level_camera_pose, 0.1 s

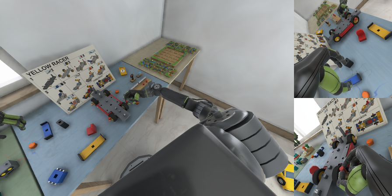R -135 516 370, -63 31 -71, -75 -3 66, 2, tips 17 34 107, 18 57 108, 6 44 67, -10 42 60, -21 40 54. L -555 404 145, -1 100 0, -73 -1 -69, 45, tips 15 -17 124, 23 -77 126, 6 -77 125, -10 -40 66, -21 -39 60. Base. Camera 583, 0 78 62, 100 0 0
R466629342437531429425497566002t500500500i500500500m500500500r500500500l500500500 L361601286499600500427499431045t500500500i500500500m500500500r500500500l500500500 B500500500

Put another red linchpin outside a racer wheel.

R466630342438535430424497565000t500502499i500497498 Lt500500501i500501500l501500500
